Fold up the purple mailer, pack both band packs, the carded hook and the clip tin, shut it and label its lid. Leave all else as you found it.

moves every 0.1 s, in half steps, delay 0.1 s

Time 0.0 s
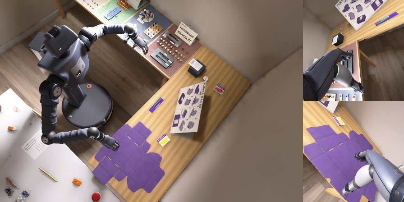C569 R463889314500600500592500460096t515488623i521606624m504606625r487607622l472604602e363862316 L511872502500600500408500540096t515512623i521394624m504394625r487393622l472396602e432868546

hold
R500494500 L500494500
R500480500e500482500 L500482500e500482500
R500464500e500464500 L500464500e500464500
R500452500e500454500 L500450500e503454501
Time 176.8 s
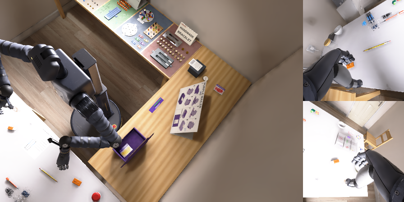C569 R281870368501600499412500452052t514513625i521580625m503580625r487581621l472583609e277799454 L384885282500600500531500595066t515494625i521412626m504413625r488412622l472411609e470858310

R501500497 B498500479
B498500485
L503500501 B499500491
B499500496
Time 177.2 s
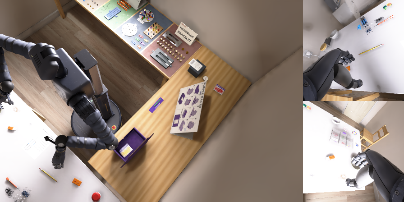C569 R280870374500600499410500456052t514513625i521580625m503580625r487581621l472583609e280799461 L379885284500600500536500593066t515494625i521412626m504413625r488412622l472411609e466858307

B493500500
B482500501
B470500500
R507494505 B460500497
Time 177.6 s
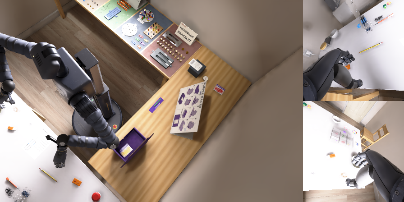C569 R285871377501600500410501456052t514513625i521580625m503580625r487581621l472583609e285799464 L384886288500600500535500594066t515494625i521412626m504413625r488412622l472411609e472858312

B452500496
B444500496
B438500497
B434500498
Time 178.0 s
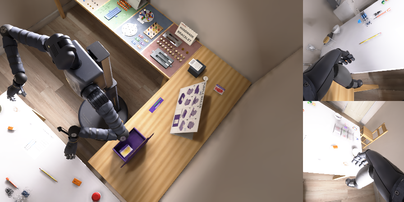C569 R303870393501600500410500456052t514513625i521580625m503580625r487581621l472583609e302799480 L401885303500600500536500593066t515494625i521412626m504413625r488412622l472411609e489858327

B433500498
B433500498
B435501498
B439501498
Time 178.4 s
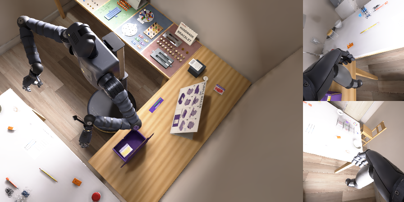C569 R325870413500600499410500456052t514513625i521580625m503580625r487581621l472583609e324799499 L423885323500600500536500593066t515494625i521412626m504413625r488412622l472411609e510858346

B445501500
B453500501
B462500501
B473500500
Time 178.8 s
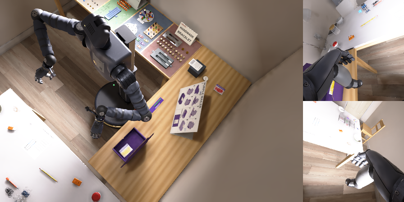C569 R341870427500600499410500456052t514513625i521580625m503580625r487581621l472583609e340799512 L439885337500600499536501593066t515494625i521412626m504413625r488412622l472411609e526858359

B484500500
hold
B499500507
B501500516
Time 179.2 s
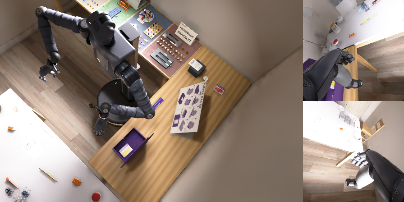C569 R343870429500600499410500456052t514513625i521580625m503580625r487581621l472583609e343799515 L442885339500600500536501593066t515494625i521412626m504413625r488412622l472411609e529858362

B500500527
R504498498 L504500500 B500500535
B500500543
L502500499 B500500550
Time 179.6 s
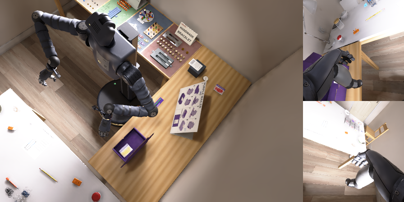C569 R347870417500600499415500448052t514513625i521580625m503580625r487581621l472583609e337799502 L454885337500600500527500596066t515494625i521412626m504413625r488412622l472411609e538858368

B500500557
B500500563
R502500499500498500500 B500500569
L503500501 B500500573
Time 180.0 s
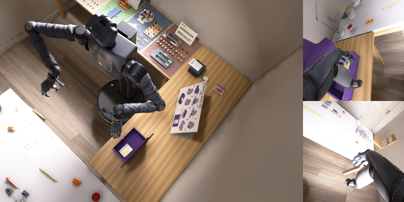C569 R356870395501600500426500433052t514513625i521580625m503580625r487581621l472583609e331799477 L475885335500600500509500600066t515494625i521412626m504413625r488412622l472411609e553858382

B500500577
B500500580
B500500583
R502498499 B501500583
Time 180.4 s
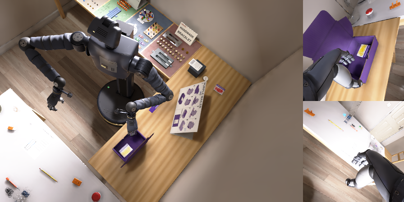C569 R373870369501600500444500417052t514513625i521580625m503580625r487581621l472583609e330799444 L504885340500600500485500599066t515494625i521412626m504413625r488412622l472411609e568858404

B501500583
B500500582
B500500580
L501498502 B500500576
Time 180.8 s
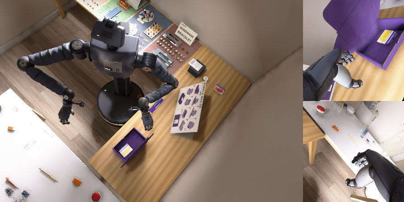C569 R397870348501600500466500406052t514513625i521580625m503580625r487581621l472583609e337799410 L531885352500600500461500592066t515494625i521412626m504413625r488412622l472411609e578858429

B500500572
R498500501 B500500567
B500500561
B500500553
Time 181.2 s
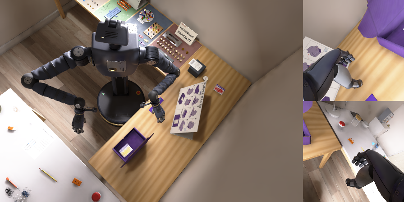C569 R420870336501600500486500401052t514513625i521580625m503580625r487581621l472583609e349799384 L550885366500600500444500583066t515494625i521412626m504413625r488412622l472411609e581858452

B500500546
L497500499 B500500538
R498500501 B500500530
B501500520
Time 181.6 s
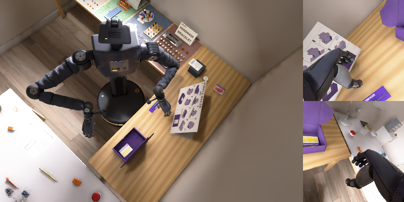C569 R435870331501600500498500400052t514513625i521580625m503580625r487581621l472583609e358799370 L560885376500600500434500575066t515494625i521412626m504413625r488412622l472411609e580858465

B501500511
R498500501500502500500 L499500498
hold
R498500501
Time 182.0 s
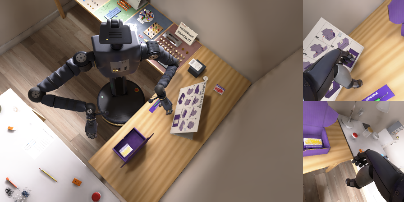C569 R437870330501600500499500400052t514513625i521580625m503580625r487581621l472583609e360799368 L562885377500600500433500574066t515494625i521412626m504413625r488412622l472411609e580858466

hold
hold
hold
L504510521512494510500
L507522541523488520500
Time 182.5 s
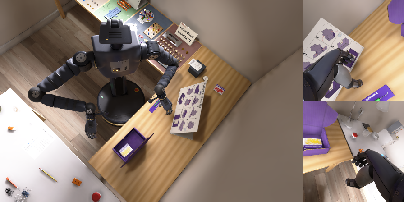C569 R437870330501600500499500400052t514513625i521580625m503580625r487581621l472583609e359799368 L562885378499600500433499574066t515494625i521412626m504413625r488412622l472411609e580858467

L509526549525486523500
L512526550525486523500
L513526552526484525500
L513524556524482526500
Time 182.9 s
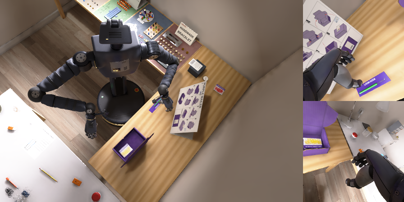C569 R437870330501600500499500400052t514513625i521580625m503580625r487581621l472583609e359799368 L563891389481597518428474564066t515494625i521412626m504413625r488412622l472411609e580857471

L514522560522482525500
L519518564522482525500
L525512572519478524500
L530508581517474521500e494470568
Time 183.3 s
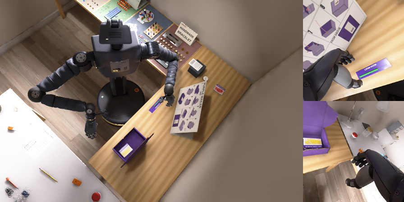C569 R437870330501600500499500400052t514513625i521580625m503580625r487581621l472583609e359799368 L566895403460587529427451548066t515494625i521412626m504413625r488412622l472411609e578854482

L537498591513472518500e504446583
L544486597509470513500e492442591
L549474598505468506500
L553470596503468501500
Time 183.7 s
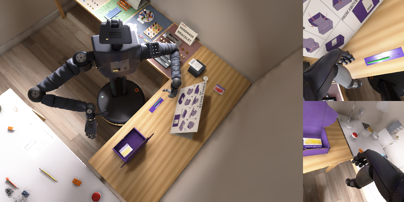C569 R437870330501600500499500400052t514513625i521580625m503580625r487581621l472583609e359799368 L573893422444579525426439527066t515494625i521412626m504413625r488412622l472411609e575844500

L557466592503468496500
L559462587501468493500
L565460584500468487500e437492543
L567462580501470484500
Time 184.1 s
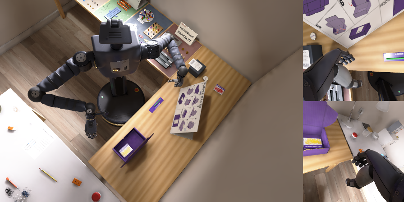C569 R437870330501600500499500400052t514513625i521580625m503580625r487581621l472583609e359799368 L586885441442581511420441508066t515494625i521412626m504413625r488412622l472411609e561839514

L573466575502472481500
L580468570503472479500
L585474562504474476500
L590482555504476476500
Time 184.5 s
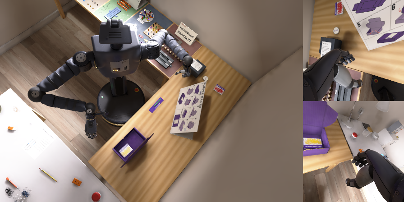C569 R437870330501600500499500400052t514513625i521580625m503580625r487581621l472583609e359799368 L602878457453588500412453489066t515494625i521412626m504413625r488412622l472411609e555837518

L595494546504480476500
L600504535505484475500e515512486
L603516522505486475500e521530470
L603524513504490476500e525538461
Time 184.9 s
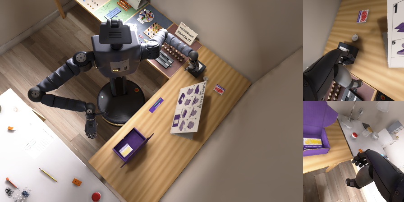C569 R437870330501600500499500400052t514513625i521580625m503580625r487581621l472583609e359799368 L623878466469595497408470475066t515494625i521412626m504413625r488412622l472411609e558839515

L601532505504494476500
L600538499504496476500
L600542494504498478500
L600544490503498479500
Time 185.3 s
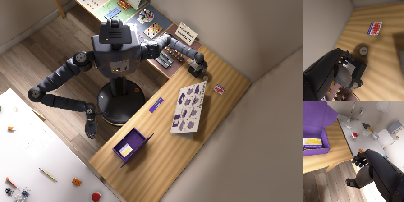C569 R437870330501600500499500400052t514513625i521580625m503580625r487581621l472583609e359799368 L646885467485599498406486470066t515494625i521412626m504413625r488412622l472411609e565844508

L599546488503500479500
L590546488504500480500e541506461
L556528492503500487500
L521510494
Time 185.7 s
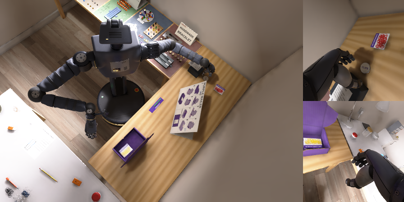C569 R437870330501600500499500400052t514513625i521580625m503580625r487581621l472583609e359799368 L666894466498600500405499469066t515494625i521412626m504413625r488412622l472411609e574845500

hold
hold
hold
hold
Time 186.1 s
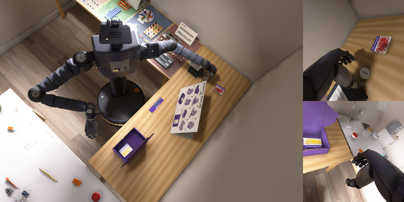C569 R437870330501600500499500400052t514513625i521580625m503580625r487581621l472583609e359799368 L667894466500600500405500469066t515494625i521412626m504413625r488412622l472411609e574845500

hold
hold
L499500498
hold
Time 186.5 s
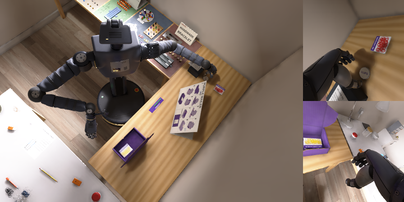C569 R437870330501600500499500400052t514513625i521580625m503580625r487581621l472583609e359799368 L667894465500600500405500469066t515494625i521412626m504413625r488412622l472411609e574845500

hold
hold
L500534504499500498500
L502568508
L501584506
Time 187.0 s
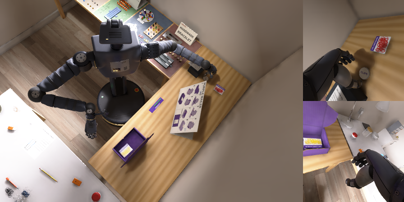C569 R437870330501600500499500400052t514513625i521580625m503580625r487581621l472583609e359799368 L667899466500600500405500469066t515494625i521412626m504413625r488412622l472411609e573848498

L500580504
L499564503
L500544500t500498500i500502500m500502500r500503500l500501500
L500524500t500497500m500501500
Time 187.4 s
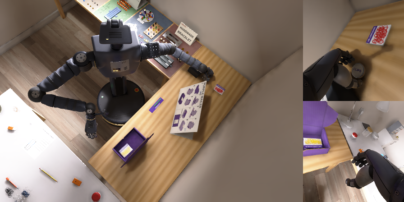C569 R437870330501600500499500400052t514513625i521580625m503580625r487581621l472583609e359799368 L667914467500600500405500469066t515494625i521412626m504413625r488412622l472412609e572852494

L500512500t500492500i500503500m500502500r500502500
L500504500t500491500i500504500m500503500
Lt500490500i500505500m500504500r500505500l499502499
Lt501490499i500505500m500505500r500503500l499499499
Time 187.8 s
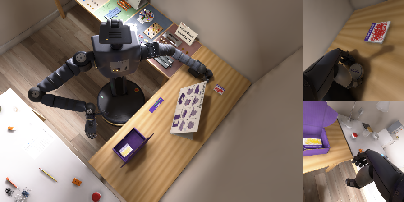C569 R436870330501600500499500400052t514513625i521580625m503580625r487581621l472583609e359799368 L667917466500600500405500469057t515488625i521416626m504416625r488414622l473416611e572852493

Lt500502500i501500500m500501500
Lt500501500i500501500m500502500r500502500l500499499
Lt500503500m500502500
Lt500499500i500504500m500504500r500504500l500502500
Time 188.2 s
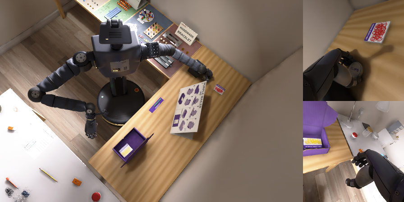C569 R437870330501600500499500400052t514513625i521580625m503580625r487581621l472583609e359799368 L667917466500600500405500469051t515485624i521419626m504419625r488418622l473416609e572852493

Lt500497500i500502500m500501500r500504500l500504500
Lt500492499i500504499m500501499
Lt500487498i500506499m500502499
Lr500504500l500504500
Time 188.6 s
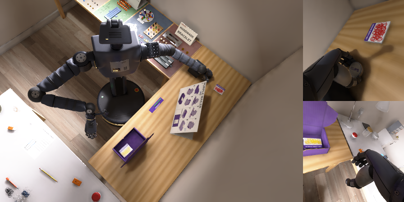C569 R437870330501600500499500400052t514513625i521580625m503580625r487581621l472583609e359799368 L667917466500600500405500469046t515482624i521421625m504421625r488422622l473420609e572852493

Li500507500m500503500l500504500
Lt501490499r500504500l500504500
Lm500503500
L500500500
L500488500
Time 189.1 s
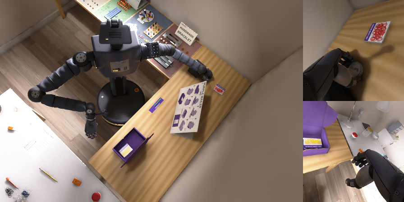C569 R437870330501600500499500400052t514513625i521580625m503580625r487581621l472583609e359799368 L667917466501600500405501469045t515481624i521422626m504422625r488427622l472425609e572852493

L501470502e501486515
L500444500e504478525
L500424500498502501500
L500412500
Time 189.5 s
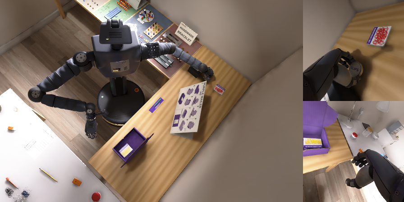C569 R437870330501600500499500400052t514513625i521580625m503580625r487581621l472583609e359799368 L667906467500600500405500470045t515481624i521421626m504422625r488427622l472425609e572849498

L500414500500500500500
L500446500
hold
hold
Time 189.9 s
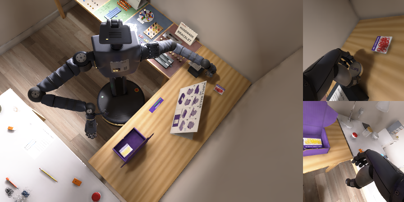C569 R437870330501600500499500400052t514513625i521580625m503580625r487581621l472583609e359799368 L667894467500600500405500469045t515481624i521421626m504422625r488427622l472425609e573845500

hold
L458482501498508505500
L417464504499518512500
L396458507499522516500e444480557
L396458503499522516500e448474553
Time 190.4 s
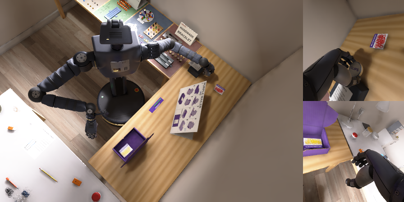C569 R437870330501600500499500400052t514513625i521580625m503580625r487581621l472583609e359799368 L656890467495600499403495477045t515481624i521421626m504422625r488427622l472425609e565844508

L398462498499522516500e445492537
L398466493498522519500e444508522
L397470487499522521500e446518509
L397472482499524521500e454518503
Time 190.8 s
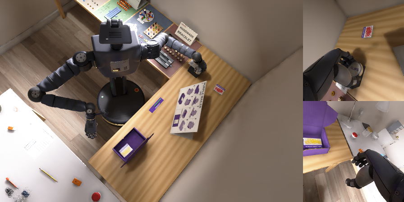C569 R437870330501600500499500400052t514513625i521580625m503580625r487581621l472583609e359799368 L634882466483599500402483493045t515481624i521421626m504422625r488427622l472425609e553844514

L396478472500526522500e467510505
L400486461499526525500e484498508
L406494451499524525500
L410502440498524528500
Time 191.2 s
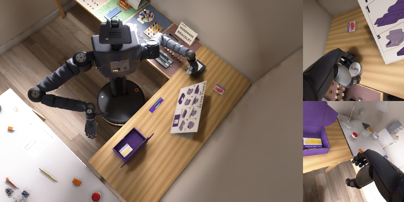C569 R437870330501600500499500400052t514513625i521580625m503580625r487581621l472583609e359799368 L612878460469595504406468511045t515481624i521421626m504422625r488427622l472425609e548845515

L414508431500524527500t502490499i499508499
L419512424500524527500e540498487
L424516420499522525500e550500479
L429520417501520524500
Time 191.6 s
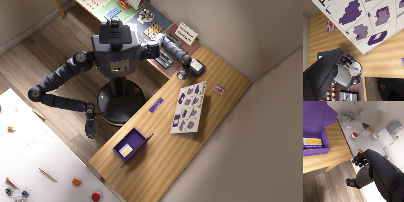C569 R437870330501600500499500400052t514513625i521580625m503580625r487581621l472583609e359799368 L593879445453588511416452526045t516481624i521421626m504422625r488427622l472425609e555845512

L434522412501520520500e564508459
L437520411500518518500e577492457
L437520411501518515500e580492449
L438520408500518513500e584492435
